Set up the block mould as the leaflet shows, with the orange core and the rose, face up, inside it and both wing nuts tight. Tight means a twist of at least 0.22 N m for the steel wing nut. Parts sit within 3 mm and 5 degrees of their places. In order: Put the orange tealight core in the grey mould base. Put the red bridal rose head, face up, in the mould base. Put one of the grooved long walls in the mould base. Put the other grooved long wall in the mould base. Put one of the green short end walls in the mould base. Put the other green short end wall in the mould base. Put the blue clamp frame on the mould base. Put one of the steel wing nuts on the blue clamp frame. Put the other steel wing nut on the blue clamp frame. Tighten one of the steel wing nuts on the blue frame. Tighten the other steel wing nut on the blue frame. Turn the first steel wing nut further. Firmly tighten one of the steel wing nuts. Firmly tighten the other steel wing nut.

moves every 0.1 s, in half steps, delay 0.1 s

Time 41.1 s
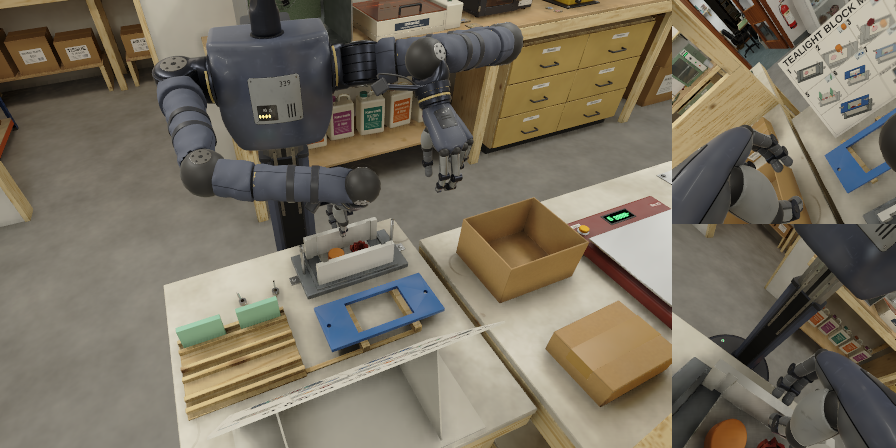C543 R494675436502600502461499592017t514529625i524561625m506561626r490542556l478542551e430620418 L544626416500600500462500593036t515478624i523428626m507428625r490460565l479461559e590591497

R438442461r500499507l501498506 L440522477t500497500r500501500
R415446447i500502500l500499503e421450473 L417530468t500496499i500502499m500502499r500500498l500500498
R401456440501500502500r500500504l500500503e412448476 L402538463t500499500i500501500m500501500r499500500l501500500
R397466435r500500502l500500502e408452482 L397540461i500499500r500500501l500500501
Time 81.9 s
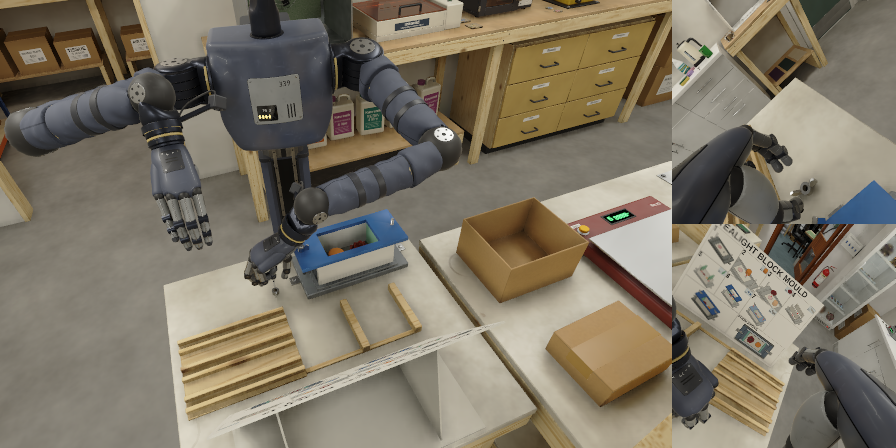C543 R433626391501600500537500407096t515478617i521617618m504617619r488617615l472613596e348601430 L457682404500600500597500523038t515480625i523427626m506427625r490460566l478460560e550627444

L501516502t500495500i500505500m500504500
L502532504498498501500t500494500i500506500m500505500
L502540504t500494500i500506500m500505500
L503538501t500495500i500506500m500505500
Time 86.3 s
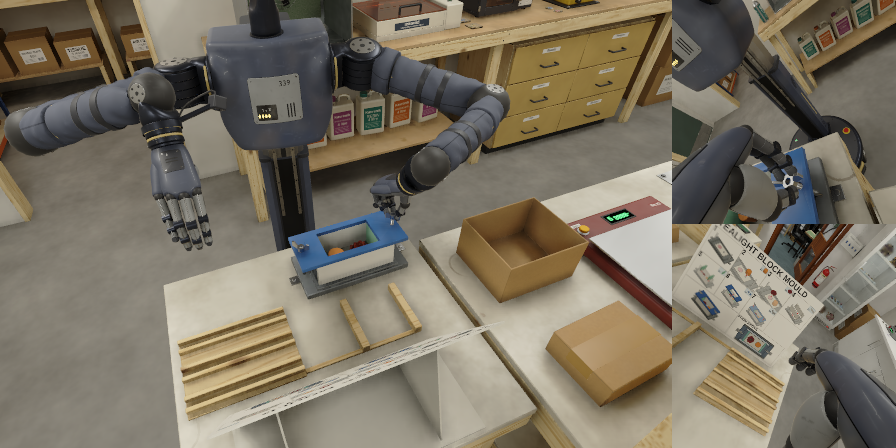C543 R433626391501600500537500407096t515478617i521617618m504617619r488617615l472613596e347601430 L527665436501600502560501420009t515466624i524443626m506442625r490457556l478458551e583618477

L500510500
L500512500
L500512500
L500510500
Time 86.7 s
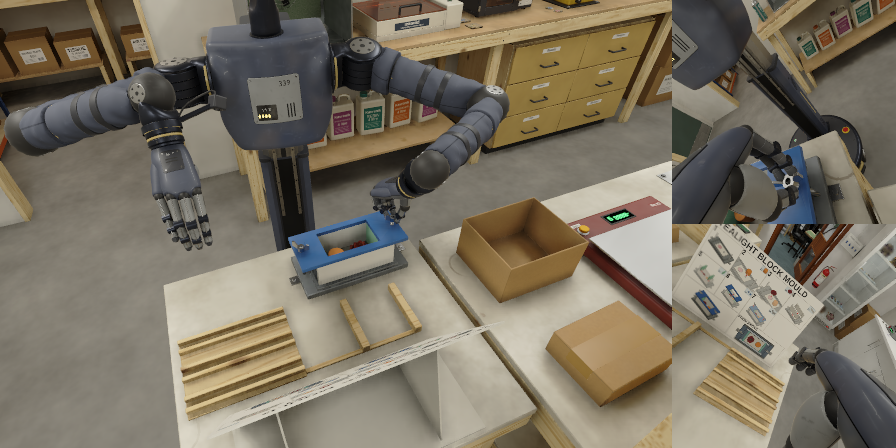C543 R433626391501600500537500407096t515478617i521617618m504617619r488617615l472613596e347601430 L527667436501600502560501420009t515466624i524443626m506442625r490457556l478458551e583619477

L501508502
hold
L500502500
Li498506498m500504498
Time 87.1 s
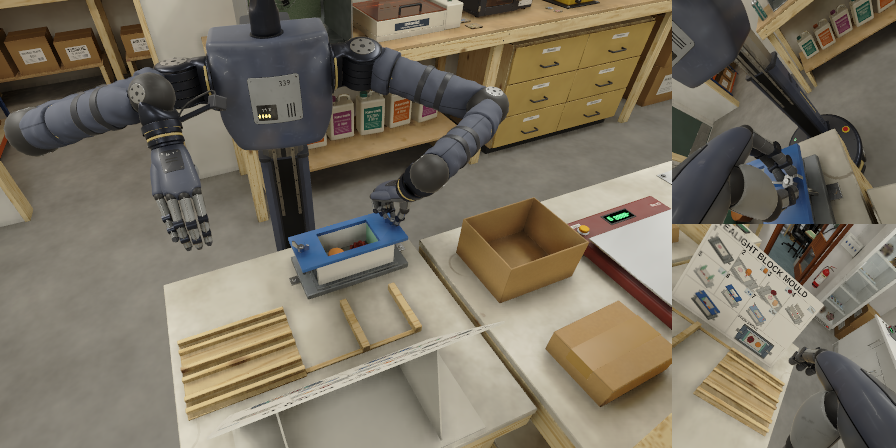C543 R433626391501600500537500407096t515478617i521617618m504617619r488617615l472613596e347601430 L527669436500600501560501420009t515466624i524443625m506442625r490457556l478458551e583620477

Lt501490498
hold
Lt501492498i499505498
Lt501498499i500502500m500501500
L500498500t500501499i500499500m500499500
L500496500t500502500i500498500m500498500
L500494500t500503500i500497500m500497500
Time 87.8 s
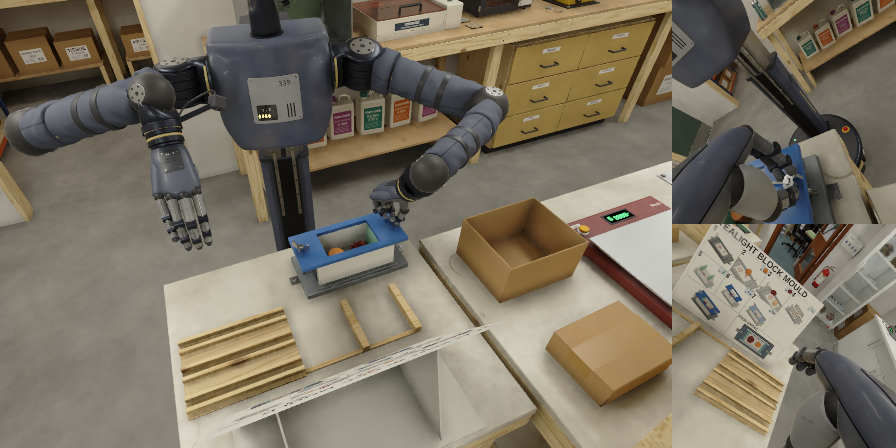C543 R433626391501600500537500407096t515478617i521617618m504617619r488617615l472613596e347601430 L527669436501600502560501420011t515467624i524442626m506441625r490457556l478458551e583620477

L500486500t500504500i500496500m500496500
L500476500t500507500i500491500m500492500r500502504l500502504
L500468500m500494500r500501503l500501503
L501468502r500502506l501502506
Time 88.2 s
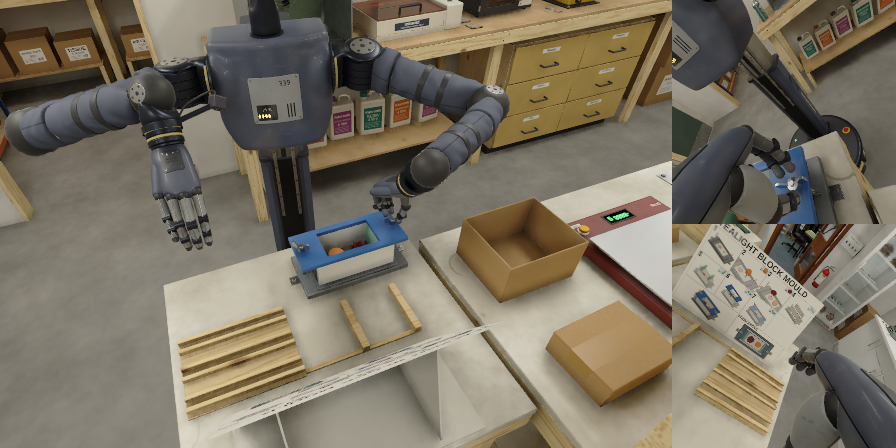C543 R433626391501600500537500407096t515478617i521617618m504617619r488617615l472613596e347601430 L527665436501600501560501420024t515473624i524435626m506434625r490458558l478460553e583619477

L501480502
Lr500500504l500500503
Lr500500502l500500502
Lr500500502l500500502
Lt501500500i500499500
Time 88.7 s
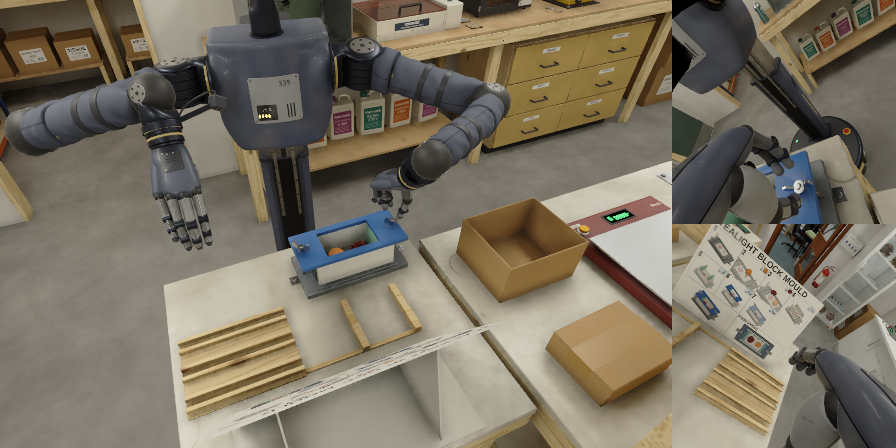C543 R433626391501600500537500407096t515478617i521617618m504617619r488617615l472613596e347601430 L527661437501600501560501420028t515475624i524432626m506432625r490459564l478461558e583618477

Lt515494500i501487501m500494502r500500502
Lt540475492i503462496m501472504r500502517l501502505
Lt550456477i502445486m500441496r496476549l497494528
Lt535443461i501446475m498429479r491424548l487460544
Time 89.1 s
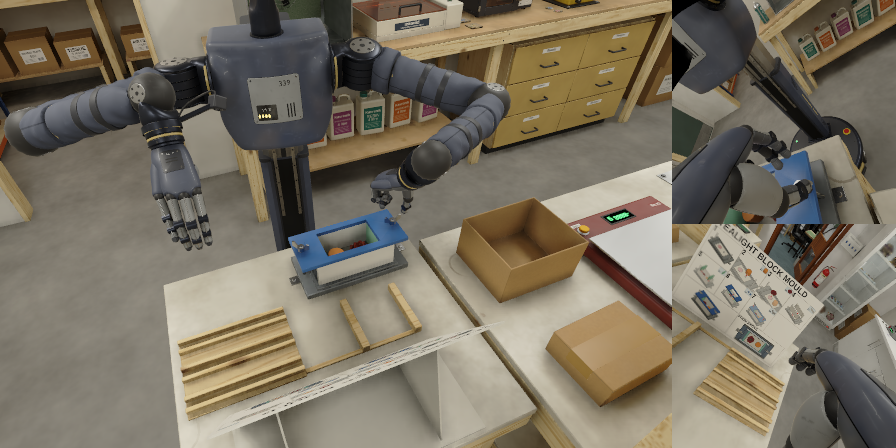C543 R433626391501600500537500407096t515478617i521617618m504617619r488617615l472613596e347601430 L527661437501600501560501420037t544461622i526406625m506413630r490462576l480462563e583618477

Lt501442456i500465478m498452479r493402517l477425524
Lt489463470i500482485m498479485r497426486l483429500
Lt490486489i500495496m499492492l496457483
Lt497501502i496510510m499503502r500492492l500486489
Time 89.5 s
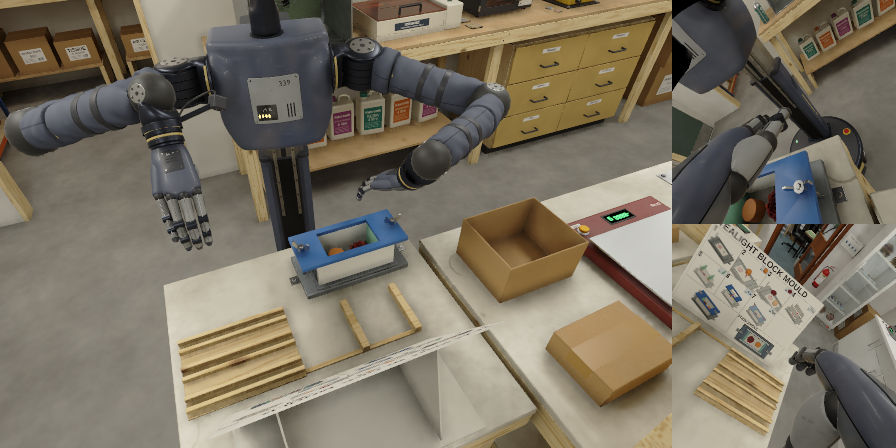C543 R433626391501600500537500407096t515478617i521617618m504617619r488617615l472613596e347601430 L527661437501600502560501420027t561398574i526359600m504353609r483364606l458387594e583618477

Lt498515511i491540526m499539518r500517510l502503502
Lt489528514i492571526m500587505r504570514l507540515
Lt476540508i495572514m502592468r507595480l516574497
Lt468541496i499552500m503559450r506573454l516568468
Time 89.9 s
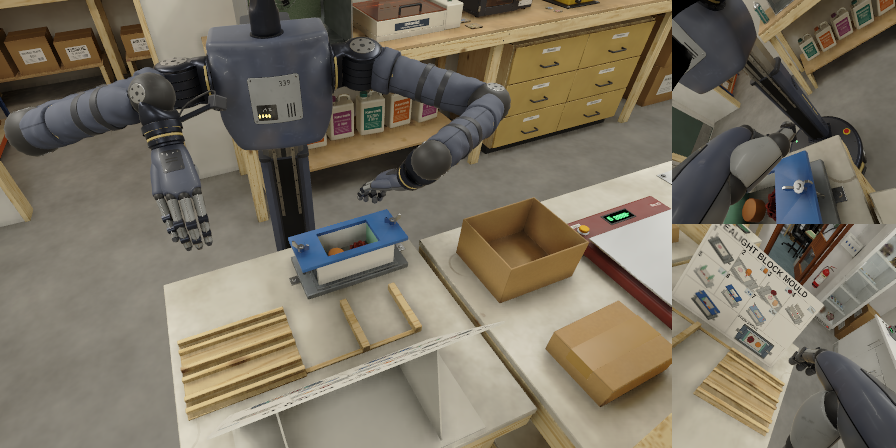C543 R433626391501600500537500407096t515478617i521617618m504617619r488617615l472613596e347601430 L527661437501600501560501420000t551418588i517414629m503420622r485409620l465407602e583618477

Lt475530492r503529453l504537458
Lt487515494r501504478l505508473
Li501505499m500501496r500500492l503500491
Lt497503498i501504499l502500497
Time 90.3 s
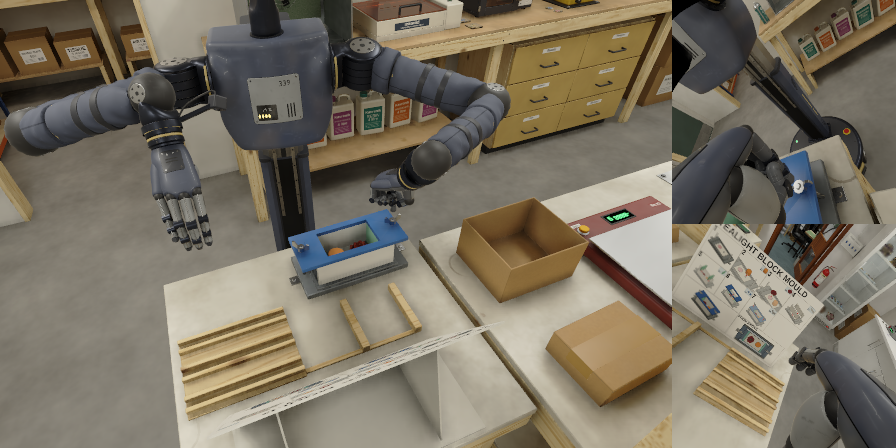C543 R433626391501600500537500407096t515478617i521617618m504617619r488617615l472613596e347601430 L527661437501600502560501420000t523453581i517450625m506456576r490460568l476461561e583618477

Rt518511504i501504498m500502500 Lt498502499i500502500m500500499l501500499
Rt549540502i502511494m500509498r499506498l498502498
Rt562572486i504516489m500525492r498512494l496504497
Rt540592464i504518486m500531485r496520489l492507493
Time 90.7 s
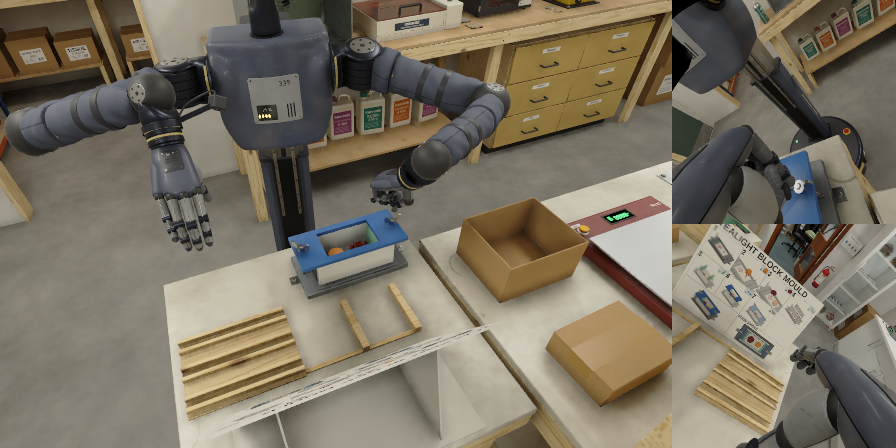C543 R433626391501600500537500407096t551500622i522624614m504624618r487621614l472613596e347601430 L527661437501600502560501420000t521456580i517453624m506457574r490460566l478461560e583618477

Rt493589456i503513489r496519487l490508491
Ri502509491r497514489l492505494
Rt481526485i501505495m500504496r499506494
Rt494503500i497493507m500495505r500500499l498503496
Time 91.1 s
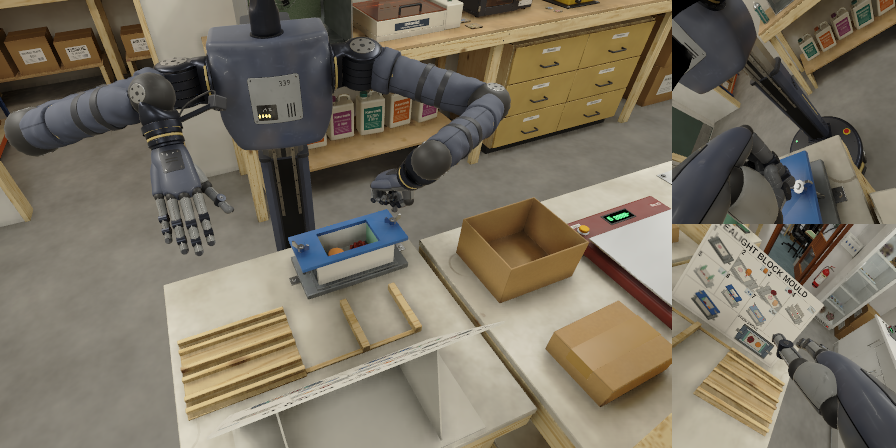C543 R433626391501600500537500407032t562599577i526641600m504651604r483643600l462619591e347601430 L527661437501600502560501420000t521456580i517453624m506457574r490460566l478461560e583618477

Rt496486510i491462526m499457522r501475517l500495503
Rt488471514i491429529m500410508r504430517l505461514
Rt476460507i496419515m502406469r506405482l513428496
Rt469458495i499448502m503441450r506429453l515432467
